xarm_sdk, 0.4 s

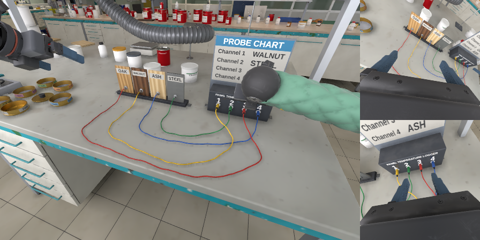R 744 -39 1058, 76 -2 -64, -3 -100 0, 58. L 511 508 1214, 81 2 -59, 18 -96 22, 110. Camera 142 31 1376, 77 25 -59, 31 -95 0
right.set_servo_cartesian([743.6, -39.1, 1057.6, 179.7, -49.8, -1.4])
right.set_gripper_position(445)
left.set_servo_cartesian([510.8, 507.7, 1213.7, 159.8, -51.2, 26.4])
left.set_gripper_position(850)

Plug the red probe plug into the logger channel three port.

right.set_servo_cartesian([715.5, -37.7, 1082.4, 179.7, -49.5, -1.5])
left.set_servo_cartesian([510.9, 507.6, 1213.6, 159.8, -51.2, 26.4])
